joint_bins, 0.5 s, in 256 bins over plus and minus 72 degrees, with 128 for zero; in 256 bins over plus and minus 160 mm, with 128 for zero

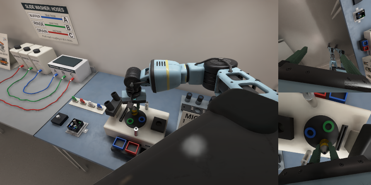R joints 84 45 -90 96 -104 79 -100, 470 -246 123, 1 0 -100, 46 89 0, 25. L joints 113 68 -76 120 107 -108 56, 348 326 405, 0 -1 -100, 0 -100 1, 110. Torso joints 505. Base. Head -32 44. Camera 100 -44 654, 61 -38 -69, -53 -85 0

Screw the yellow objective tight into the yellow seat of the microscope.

122 128 136 128 124 132 230 40 128 128 128 128 128 128 128 255 128 128 128 128 128 128
